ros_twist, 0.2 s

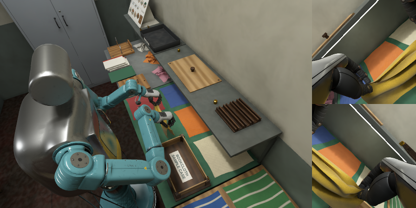R 438 21 212, 9 0 -100, 100 0 9, 0, tips 10 39 123, 17 51 124, 5 56 125. L 439 202 212, 9 0 -100, -100 0 -9, 0, tips 16 -40 124, 21 -55 124, 4 -52 121. Base. Camera 248 -571 1064, 16 66 -73, 93 -36 -12

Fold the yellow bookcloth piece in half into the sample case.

right_twist: {linear: {x: -0.003, y: -0.152, z: 0.000}, angular: {x: 0.00, y: 0.00, z: 0.00}}
right_gripper: {position: 0.000}
right_thumb: {thumb_x: 0.000, thumb_y: 0.000, thumb_z: 0.000}
right_index: {index_x: 0.000, index_y: 0.000, index_z: 0.000}
right_middle: {middle_x: 0.000, middle_y: 0.000, middle_z: 0.000}
left_twist: {linear: {x: -0.003, y: -0.150, z: 0.001}, angular: {x: 0.00, y: 0.00, z: 0.00}}
left_gripper: {position: 0.000}
left_thumb: {thumb_x: 0.000, thumb_y: 0.000, thumb_z: 0.000}
left_index: {index_x: 0.000, index_y: 0.000, index_z: 0.000}
left_middle: {middle_x: 0.000, middle_y: 0.000, middle_z: 0.000}
cmd_vel: {linear: {x: 0.000, y: 0.000}, angular: {z: 0.00}}
